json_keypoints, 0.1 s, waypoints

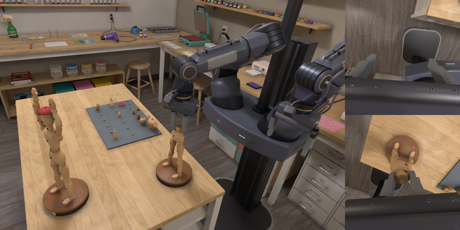R 459 -27 232, 0 0 -100, 44 -90 0, 29. L 239 256 265, 0 0 -100, 0 -100 0, 110. Base. Camera 923 499 707, -54 -66 -52, -80 60 7
{"right": {"points": [459.6, -26.7, 352.0, 448.4, -5.0, 232.0, 469.7, -48.7, 231.9]}, "left": {"points": [239.2, 256.0, 385.4, 239.1, 190.8, 265.5, 239.1, 320.8, 265.3]}, "base": [0.0, 0.0, 0.000]}

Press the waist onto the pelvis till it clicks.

{"right": {"points": [459.0, -27.2, 341.6, 453.2, -18.0, 221.7, 462.2, -36.4, 221.6]}, "left": {"points": [240.3, 256.0, 385.1, 240.2, 190.9, 265.2, 240.2, 320.9, 265.1]}, "base": [0.0, -0.2, 0.000]}
